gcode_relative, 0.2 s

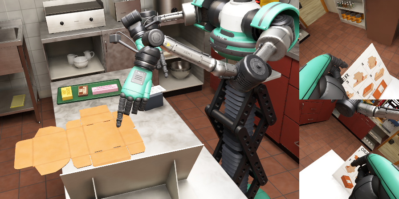R 432 50 362, -6 11 -99, -9 99 11, 72, tips 15 -12 123, 16 105 124, 6 43 74, -10 40 67, -21 39 60. L 664 287 379, 19 -30 -93, -61 -78 13, 70, tips 15 12 123, 15 -103 125, 6 -44 75, -10 -40 67, -21 -39 60. Base. Camera 933 1058 842, -37 -80 -47, -89 44 -6

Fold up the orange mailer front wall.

T1 G91 G1 X0.0 Y0.0 Z0.0 A0.0 B0.0 C0.0 S71.6
T2 G91 G1 X0.1 Y-0.7 Z-0.3 A0.1 B0.1 C-0.2 S70.3
